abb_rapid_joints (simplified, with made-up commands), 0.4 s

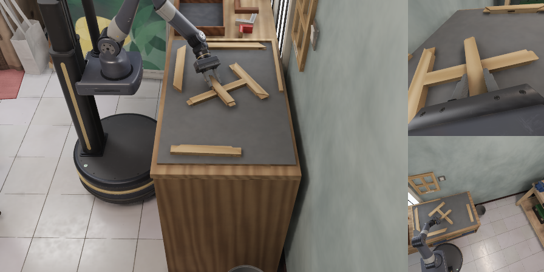R joints 4 38 99 95 -44 120, 553 -192 45, 38 -73 -57, -86 -51 7, 35. Torso joints 431. Base. Camera 550 -1663 1253, -2 69 -73, 100 2 -1
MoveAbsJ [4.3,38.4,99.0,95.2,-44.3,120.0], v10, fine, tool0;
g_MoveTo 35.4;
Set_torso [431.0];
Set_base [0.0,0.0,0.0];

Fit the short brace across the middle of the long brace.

MoveAbsJ [5.7,37.3,100.0,96.0,-40.1,121.6], v20, fine, tool0;
g_MoveTo 22.4;
Set_base [-0.1,-0.1,0.0];
